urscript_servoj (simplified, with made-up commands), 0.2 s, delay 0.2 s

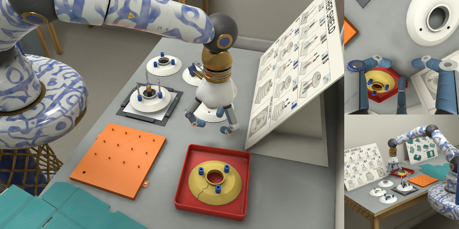R joints 20 54 46 78 -41 65 8, 614 65 52, 1 -1 -100, 92 40 1, 47, tips 0 -31 133, 27 16 133, -27 16 133. Torso joints 525. Base. Camera 729 -473 614, -28 67 -69, 94 34 -6
servoj([0.3423, 0.9370, 0.8064, 1.3597, -0.7140, 1.1318, 0.1480])
rq_move(171)
set_thumb([0.000, -0.031, 0.133])
set_index([0.027, 0.016, 0.133])
set_middle([-0.027, 0.016, 0.133])
set_torso([0.525])
set_base([0.000, 0.000, 0.0000])

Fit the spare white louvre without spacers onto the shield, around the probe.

servoj([0.1371, 0.9131, 0.7436, 1.3765, -0.6551, 1.1016, 0.6581])
rq_move(172)
set_index([0.027, 0.016, 0.132])
set_base([0.000, 0.000, -0.0001])
